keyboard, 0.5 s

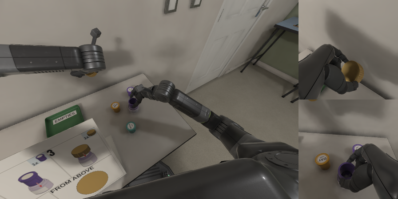R -85 490 347, -53 82 -19, -33 0 94, 26, tips 15 18 124, 16 74 125, 6 44 67, -10 41 59, -21 40 54. L -289 346 429, -7 84 54, 99 14 -8, 34, tips 15 -12 124, 14 -77 125, 6 -45 62, -10 -42 56, -22 -42 51. Base. Camera 568, 1 81 59, 100 -1 0

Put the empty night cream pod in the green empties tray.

R> a65 r33 s30 q8 x15 middle 0 1 -4 ring -1 2 -3 little 0 1 -2 L> x15 index 1 -1 1
